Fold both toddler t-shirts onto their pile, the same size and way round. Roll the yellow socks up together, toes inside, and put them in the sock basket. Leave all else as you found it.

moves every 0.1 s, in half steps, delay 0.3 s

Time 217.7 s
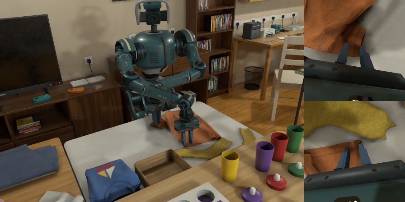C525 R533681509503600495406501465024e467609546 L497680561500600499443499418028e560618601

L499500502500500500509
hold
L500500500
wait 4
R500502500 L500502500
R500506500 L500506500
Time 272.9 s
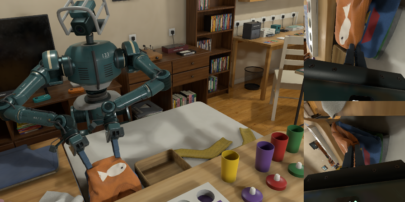C525 R430661446550567445468574560006e333619503 L455661461519567428468573560005e507608540

R495512511503500502500 L495512511503500502500
R497506508
L499502502
hold
hold
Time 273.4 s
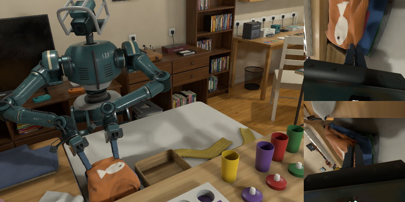C525 R429665449549569447467571562006e331619504 L454665465518569430467571562005e507610541

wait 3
R499502502 L498502503
R498502506 L497502508
R497504510 L496504512
R496504512 L497504515
R496504512502500501500 L497504515502500501500
R496502512 L497504515
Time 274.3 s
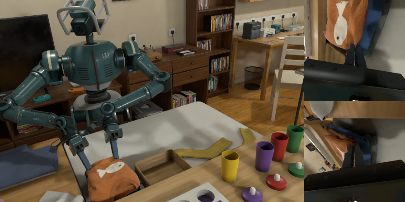C525 R428665451549569447467571562006e331620504 L453665466518569430467571562005e507610541

R497502510 L498504513
R499502509 L497502510
L498502506
R499502502
hold
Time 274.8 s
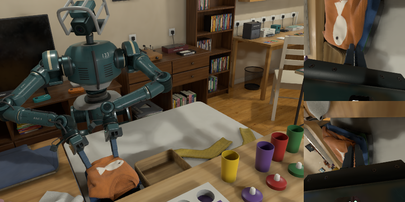C525 R427666454548570447466571562006e329620505 L452666470517570431466571562005e508611541

hold
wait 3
R501498498500500500514 L501496498500500500516
R502496497 L500494497
R501496498499500502500
L501498498
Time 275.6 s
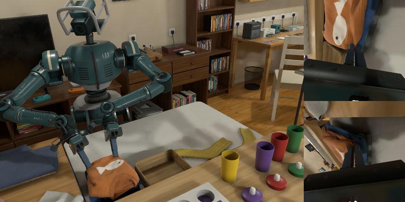C525 R427666454548570447466571562013e329620505 L452666470517570431466571562010e508611541

hold
hold
hold
hold
R496496502 L498498503
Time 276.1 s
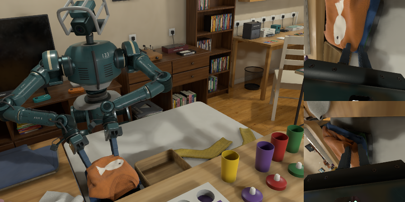C525 R427666453548570447466571562020e330620504 L452665470517570431466570562021e508611541

R494494505 L496496509
R490490510 L494490515
R488486516501500498500 L493486520
R485480521 L491482526
R483476527504500501500 L490476530502500501500
R484466535506500505500 L492466539508498503500
R484458543510500507505 L494460550511498505504
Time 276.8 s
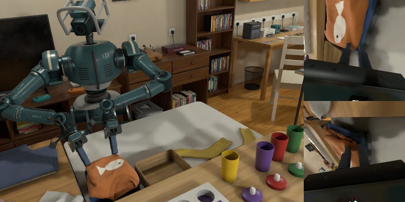C525 R425663456548570447466571562020e326619506 L451663473517570431466570562021e509610542

R484454550514500508500 L496456556513500507500
R486456554516500509500 L498456560514500508500
R488462558517500510500 L503460561519500509500e525472513
R491468560520500510500 L505468561522500511500e524472515
R494472560522500511500e511472488 L508474560522500511500e530482520
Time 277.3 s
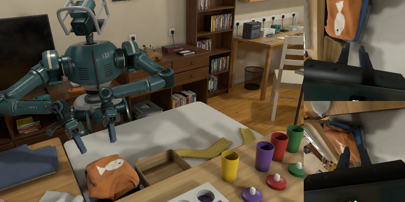C525 R421653467545576453464563568025e322612506 L449653486514576436463564568025e514605544

R498476558519500511503 L510478557519500511504
R500482552516500509500 L512482548516500509500
R501488543513498507500 L509488539513500507500
R500494524 L505494521508500503500
R501498508503500502500 L503498507
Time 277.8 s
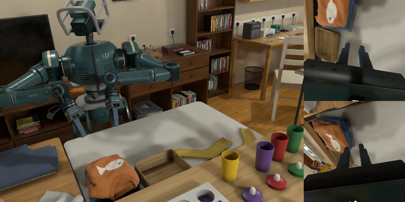C525 R419645483537587467459547578028e324606503 L451645502507587451458547578029e521600549

R500500500
hold
L500500500
hold
hold
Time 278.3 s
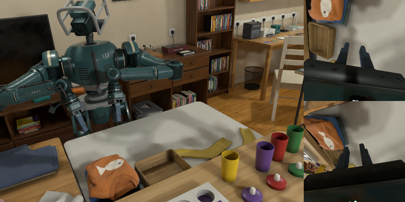C525 R419643488535589472457542580028e326606502 L452644506505589455457543580029e522600550

B500501500
B499505501
B499511502
B498516503
B498521504
B497525505
B497529506
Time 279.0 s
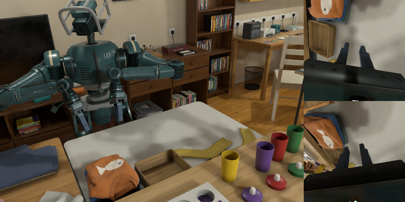C525 R423643489535589472457542580028e330606504 L457644508505589455457543579029e526600552

B496533506
B496535506
B496536507
B496536507
B496535507
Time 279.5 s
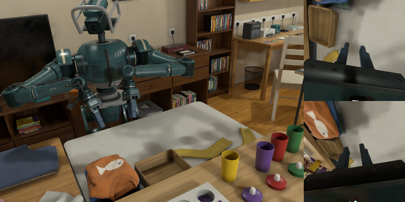C525 R443643497536589473455542579028e347606509 L475644517506589455455543578029e542600562

B496534507
B496533506
B497530506
B497526505
B497521504
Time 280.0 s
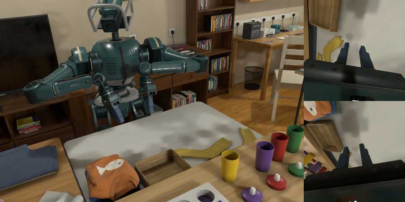C525 R460643505537589473453542578028e366606515 L493644525507589455453543577029e560600573

B498517503
B499512502
B500506501
hold
hold
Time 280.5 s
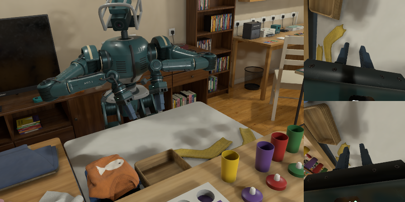C525 R472643511537589474452542577028e378606519 L504644531508589455452543577029e571600580

hold
hold
R500500500497496500500 L510500503503502500500
R500500500493492500500 L519500504504502501500
R500500500493488500500 L526500504506502502500
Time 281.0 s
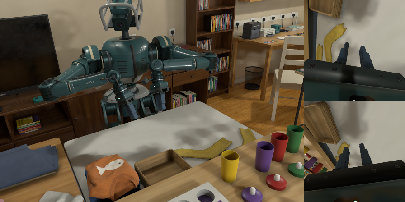C525 R472643511537589474452542577028e378606519 L504644531508589455452543577029e571600580

R499500502493488500500 L529500504507504500500
R499500502490486500500 L533502506507504500500
R502500501488484499500 L535502506507504500500
R502498501488484499500 L540502507510504500500
R499498502488484499505 L540502507510504500500
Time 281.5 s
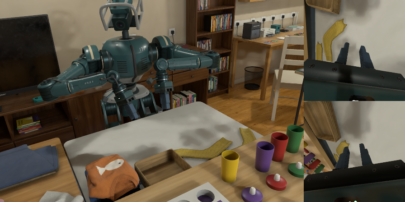C525 R472643511540587472444548568028e376606520 L511644532506591460454538580029e576599586

R500500500487482501500 L542502506512506501500
R500500503486480499500 L546502508512506501500
R500498503486480499500 L549504508512504501500
R500498503486480499500 L549504508512506501500
R503500502484478498500 L551504505513506499500
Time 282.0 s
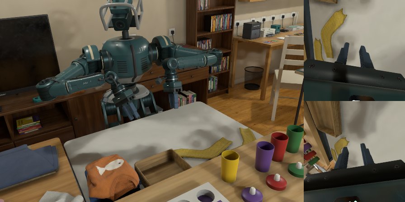C525 R472643511545583468434555552033e373606522 L523644534504595469458530586029e582599595

R500500503483476500503 L552506506513506499500
R500500503483476500500 L554506507514506501500
R502498504483476500500 L555506506514506501500
R502498504483476500500 L558506505514506501500
R502498504483476500500 L557506507514506501500
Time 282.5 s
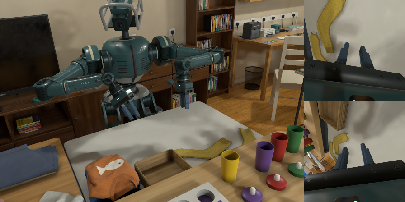C525 R473643512552578466426561528036e369606524 L536646536502598480463519591029e586598603

R502498504481474499500 L558508505514508501500
R502498504481474499504 L558508505514508501500
R502500504481474499500 L559508503514506501500
R504500505481472499500 L559508503514508501500
R503498507481472499500 L560510502510510500500
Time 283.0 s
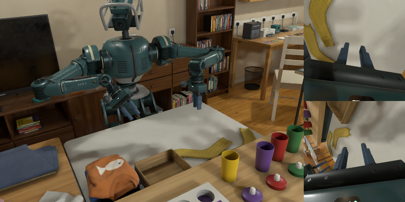C525 R473642513561572467423564496040e365606526 L554648537500600494470505595029e588598607

R503498507480470500505 L563512501503510500500
R506498509478470499500 L566514501500510500500
R509498509478470499500 L569514501498512499500
R510498510478470499500 L570516499500512497500e503498512
R510498510478470499504 L568516498501510498500e503494507
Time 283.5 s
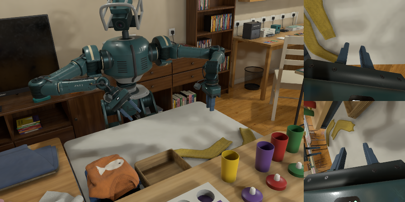C525 R474642515569566471428561467045e361605529 L569650538499600500477500597029e589599610

R509498511480470498500e498494503 L567518497500510500500
R511498513480470498500e497488500 L567518497500512500500
R511496513478470499500e500492500 L563520499500512500500
R509500511480472500504e498494499 L558524498500510500500
R507498510481472499500e500494500 L552522496498510499500
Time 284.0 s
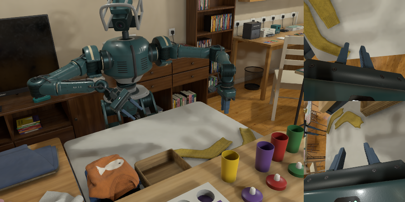C525 R477641518577561479442551437049e360603530 L588655537500600500488500599029e589599612

R509498509481472499500e501494498 L550520496500510497500
R509498509480472500500e501488496 L544518497501510498500
R506500509480472500500e502490497 L537520497500510500500
R503500507481474499500e500494500 L528520498500510500500
R502500504484478498500 L523516499498508499500
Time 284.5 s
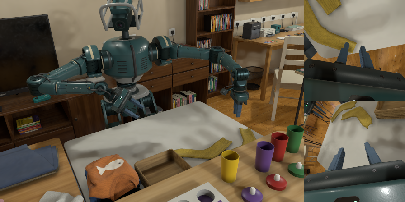C525 R480641521581558490464535414053e360602529 L603661536500600500499500600029e588600610

R502500504490486500500e504478495 L514510498
Re507458490 L506504499
Re509452491 Le500506500
R500500500500500500500e509458494
Re509452494
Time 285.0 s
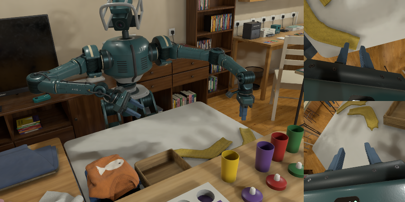C525 R480641522582557496477527406053e361596528 L607664535500600499503501600029e588602608

Re514454495
Re514452495
R498502499e517454497
Re517456497
Re518462499
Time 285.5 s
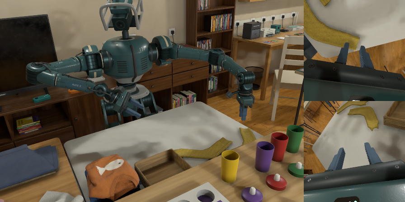C525 R480641522582557496477527406053e364584527 L607664535500600500503500600029e588602608

Re516466499
Re513474499
hold
Re510482500
hold
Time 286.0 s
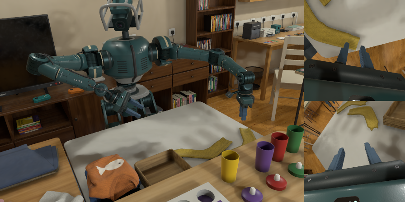C525 R480641522582557496477527406053e369574526 L607664535500600500503500600029e588602608

Re510482500
hold
hold
Re507488500
hold
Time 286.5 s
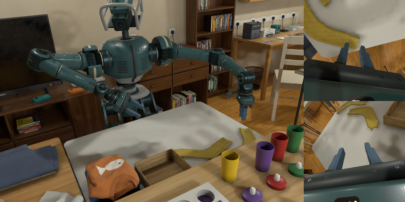C525 R480641522582557496477526406053e371571526 L607664535500600499503501600029e588602608

hold
hold
Re507488500
hold
R499502502
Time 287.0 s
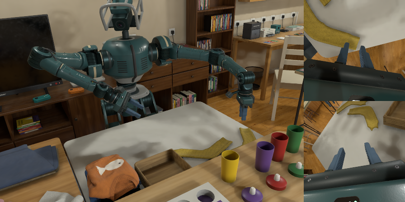C525 R480641522582556496477527406053e372569526 L607664535500600500503500600029e588602608

hold
Re509488501
R500500500497496500504 L504504501
R502498501492486501500 L512510501500502500500
R500500503487480501500 L516516499
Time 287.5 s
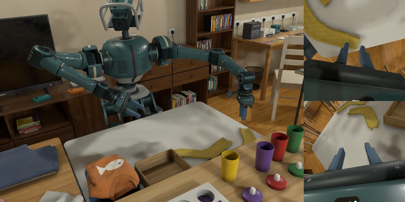C525 R480641522583556496477526406053e373567526 L607664535500600500503500600029e588602608

R502500504486478499500 L516518499502504501500
R502500504486480499500 L514516498
R502500501486482499500 L513516499500502500500
R500500503486482499500 L510516500498502499500
R500500503488482499500 L508514499500504500500
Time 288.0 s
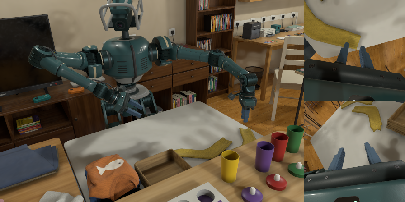C525 R480641522582557503494514401057e373568526 L611668535500600500506500600029e587604606

R500500503488484499500 L507512500
R499500502490486500500 L506512499500502500500
R499498502491486499503 L504512501
R500500500493488500500 L503510500500502500500
R500500500494492501500 L501508498
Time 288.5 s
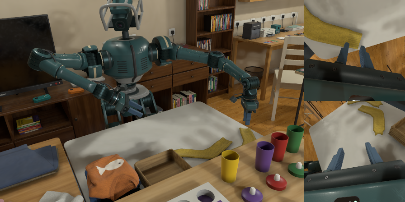C525 R480641523581557510509503400057e372571526 L613672535500600500508500600029e586606605

R502500501497496500500 L500504500
R500500500
hold
hold
hold
